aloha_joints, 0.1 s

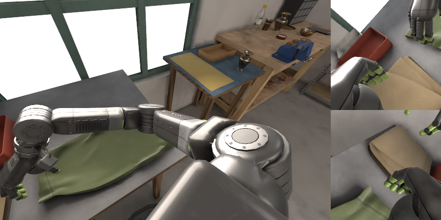R joints 61 12 -60 93 68 -76 -20, 431 88 69, 0 -2 -100, 5 100 -2, 76, tips 15 2 125, 21 92 126, 4 92 125, -13 92 122, -27 93 108. L joints 22 56 2 124 70 -88 2, 413 312 151, 0 0 -100, -87 50 0, 62, tips 15 -9 125, 21 -85 126, 4 -86 125, -12 -86 122, -28 -88 109. Torso joints 249. Base. Head -48 45. Camera 85 -58 557, 41 -53 -74, -74 -67 6
[0.384, 0.976, 0.043, 2.161, 1.222, -1.535, 0.036, 0.65, 0.015, -0.009, 0.125, 0.021, -0.085, 0.126, 0.004, -0.086, 0.125, -0.012, -0.086, 0.122, -0.028, -0.088, 0.109, 1.057, 0.201, -1.050, 1.623, 1.183, -1.332, -0.353, 0.79, 0.015, 0.002, 0.125, 0.021, 0.092, 0.126, 0.004, 0.092, 0.125, -0.013, 0.092, 0.122, -0.027, 0.093, 0.108, 0.249, 0.000, 0.000, 0.000, -0.843, 0.785]

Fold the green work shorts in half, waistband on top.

[0.384, 0.976, 0.043, 2.161, 1.222, -1.535, 0.036, 0.65, 0.015, -0.008, 0.124, 0.022, -0.085, 0.126, 0.004, -0.086, 0.125, -0.012, -0.086, 0.122, -0.028, -0.088, 0.109, 1.035, 0.201, -1.068, 1.625, 1.158, -1.318, -0.351, 0.84, 0.015, -0.002, 0.125, 0.021, 0.094, 0.126, 0.004, 0.095, 0.125, -0.013, 0.095, 0.122, -0.028, 0.096, 0.107, 0.249, 0.000, 0.000, 0.000, -0.843, 0.785]
